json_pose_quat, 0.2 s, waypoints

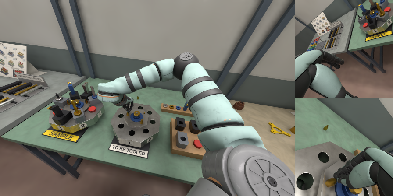R 498 -213 976, 1 0 -100, 30 -95 0, 0, tips 12 40 103, 20 41 105, 6 44 106. L 268 331 1201, 0 0 -100, -100 0 0, 81, tips 13 10 103, 18 -89 104, 3 -90 105. Base. Head -36 31. Camera 136 -50 1368, 62 -50 -61, -58 -81 8
{"right": {"position": [0.498, -0.213, 0.976], "rotation": [0.001, 0.989, 0.150, 0.003], "gripper": 0.000, "thumb": [0.012, 0.040, 0.103], "index": [0.020, 0.041, 0.105], "middle": [0.006, 0.044, 0.106]}, "left": {"position": [0.268, 0.331, 1.201], "rotation": [0.001, 0.707, -0.707, 0.000], "gripper": 0.081, "thumb": [0.013, 0.010, 0.103], "index": [0.018, -0.089, 0.104], "middle": [0.003, -0.090, 0.105]}, "base": [0.000, 0.000, 0.000], "head": [-0.623, 0.543]}

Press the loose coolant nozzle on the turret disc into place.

{"right": {"position": [0.498, -0.214, 0.966], "rotation": [0.002, 0.989, 0.150, -0.001], "thumb": [0.014, 0.044, 0.102], "index": [0.019, 0.038, 0.104], "middle": [0.005, 0.039, 0.104]}, "left": {"position": [0.270, 0.331, 1.201], "rotation": [0.001, 0.707, -0.707, -0.001]}}
